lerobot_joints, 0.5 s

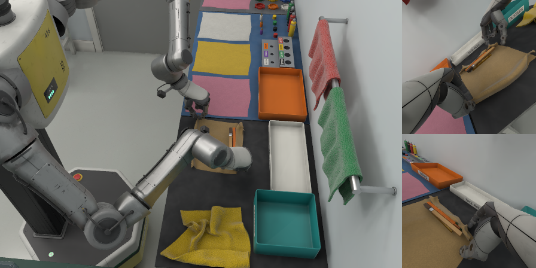R joints 34 24 -40 98 34 -69 42, 658 -48 30, -14 28 -95, 96 29 -5, 31, tips 13 19 134, 17 84 136, 6 47 80, -11 44 71. L joints 75 55 -97 121 -150 63 -84, 525 155 33, 2 0 -100, -99 12 -2, 0, tips 17 -43 132, 18 -58 133, 7 -49 67, -11 -46 60. Torso joints 702. Base. Camera 608 -766 1036, -5 64 -77, 100 7 0
{"right_j1.pos": 34.1, "right_j2.pos": 23.9, "right_j3.pos": -39.6, "right_j4.pos": 98.2, "right_j5.pos": 33.9, "right_j6.pos": -68.8, "right_j7.pos": 41.7, "right_grip.pos": 29, "right_thumb_x.pos": 13.3, "right_thumb_y.pos": 18.6, "right_thumb_z.pos": 134.5, "right_index_x.pos": 16.6, "right_index_y.pos": 83.7, "right_index_z.pos": 135.6, "right_middle_x.pos": 6.2, "right_middle_y.pos": 46.8, "right_middle_z.pos": 80.5, "right_ring_x.pos": -11.1, "right_ring_y.pos": 43.6, "right_ring_z.pos": 71.3, "left_j1.pos": 74.6, "left_j2.pos": 55.1, "left_j3.pos": -96.7, "left_j4.pos": 120.5, "left_j5.pos": -150.0, "left_j6.pos": 63.2, "left_j7.pos": -83.6, "left_grip.pos": 0, "left_thumb_x.pos": 17.4, "left_thumb_y.pos": -42.9, "left_thumb_z.pos": 132.5, "left_index_x.pos": 17.9, "left_index_y.pos": -58.3, "left_index_z.pos": 133.1, "left_middle_x.pos": 6.7, "left_middle_y.pos": -48.7, "left_middle_z.pos": 67.5, "left_ring_x.pos": -11.5, "left_ring_y.pos": -46.1, "left_ring_z.pos": 60.1, "t1.pos": 702.4, "forward.pos": 0.0, "left.pos": 0.0, "turn_left.pos": 0.0}

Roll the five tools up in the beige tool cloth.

{"right_j1.pos": 33.1, "right_j2.pos": 23.9, "right_j3.pos": -39.9, "right_j4.pos": 101.0, "right_j5.pos": 32.8, "right_j6.pos": -70.3, "right_j7.pos": 43.0, "right_grip.pos": 30, "right_thumb_x.pos": 13.5, "right_thumb_y.pos": 18.3, "right_thumb_z.pos": 134.5, "right_index_x.pos": 16.8, "right_index_y.pos": 83.5, "right_index_z.pos": 135.6, "right_middle_x.pos": 6.2, "right_middle_y.pos": 46.8, "right_middle_z.pos": 80.6, "right_ring_x.pos": -10.3, "right_ring_y.pos": 43.9, "right_ring_z.pos": 70.8, "left_j1.pos": 74.6, "left_j2.pos": 55.1, "left_j3.pos": -96.7, "left_j4.pos": 120.5, "left_j5.pos": -150.0, "left_j6.pos": 63.2, "left_j7.pos": -83.6, "left_grip.pos": 0, "left_thumb_x.pos": 18.4, "left_thumb_y.pos": -54.0, "left_thumb_z.pos": 128.5, "left_index_x.pos": 19.8, "left_index_y.pos": -49.2, "left_index_z.pos": 129.3, "left_middle_x.pos": 6.6, "left_middle_y.pos": -48.7, "left_middle_z.pos": 67.3, "left_ring_x.pos": -11.5, "left_ring_y.pos": -46.2, "left_ring_z.pos": 60.0, "t1.pos": 702.4, "forward.pos": 0.0, "left.pos": -0.1, "turn_left.pos": 0.0}
